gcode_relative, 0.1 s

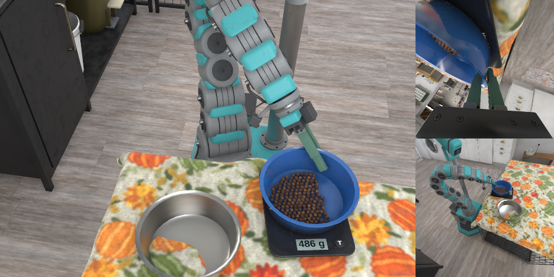R 308 243 809, 40 60 -69, -91 20 -35, 11. Camera 977 103 1587, -66 -11 -74, -16 99 0

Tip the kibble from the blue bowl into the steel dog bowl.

G91 G1 X0.0 Y0.0 Z0.0 A0.0 B0.0 C0.0 S0.0
